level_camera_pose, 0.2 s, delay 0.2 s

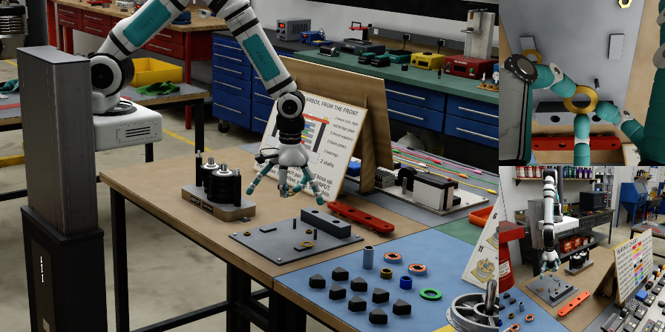R 117 693 1917, 0 100 0, 34 0 94, 31, tips 0 -24 133, 101 -33 139, 13 18 133, -14 19 132, -97 -31 141. Base. Camera 817, 0 31 95, 100 -2 0
R529673729500600500534500594031t500500500i500500500m500500500r500500500l500500500 B500500500

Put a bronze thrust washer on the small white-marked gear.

R514668748500600500521500598016t500503498i492503505m498498498r501498498l503501502
